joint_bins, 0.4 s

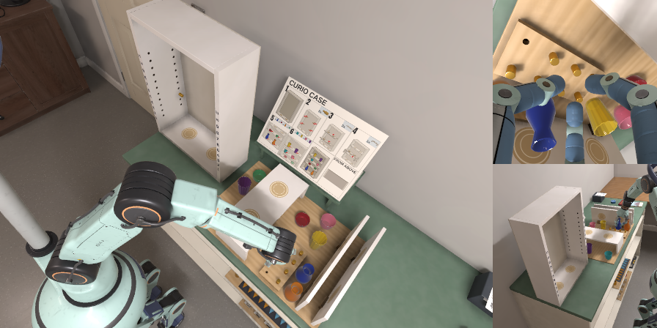R joints 49 27 98 30 44 -75, 397 -367 134, 28 6 -96, 95 9 29, 24, tips 0 -20 147, 17 10 147, -18 10 146. Torso joints 264. Base. Camera 57 -450 1071, 46 34 -82, 67 -74 7

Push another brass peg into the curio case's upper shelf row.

126 145 132 137 106 115 44 128 128 128 128 128 128 128 128 128 128 128 128 128
